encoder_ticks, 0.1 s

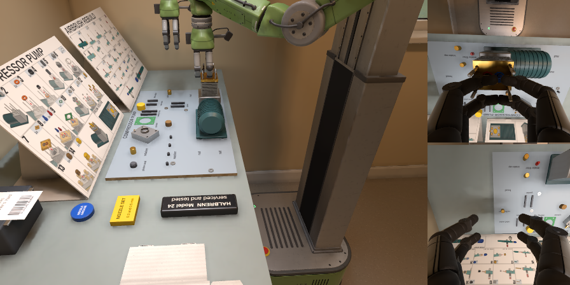R joints 8 -17 75 52 125 141 26, 489 -255 1010, 0 0 -100, -2 100 0, 69, tips 19 -43 146, 18 42 145, -18 42 145, -18 -43 145. L joints -36 -24 63 69 127 139 74, 377 -20 962, -1 0 -100, -1 100 0, 3, tips 18 10 131, 18 -9 131, -18 -6 129, -18 6 129. Torso joints 829. Base. Camera 390 846 1278, -4 -83 -55, -100 5 0
2139,1852,2897,2640,3474,3652,2347,69,19,-43,146,18,42,145,-18,42,145,-18,-43,145,1637,1779,2765,2829,3496,3626,2885,3,18,10,131,18,-9,131,-18,-6,129,-18,6,129,829,0,0,2048

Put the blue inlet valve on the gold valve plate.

2139,1852,2897,2640,3474,3652,2347,69,19,-43,146,18,42,145,-18,42,145,-18,-42,145,1637,1780,2757,2833,3502,3618,2892,0,18,6,129,18,-2,127,-18,-2,127,-18,2,127,829,0,0,2048
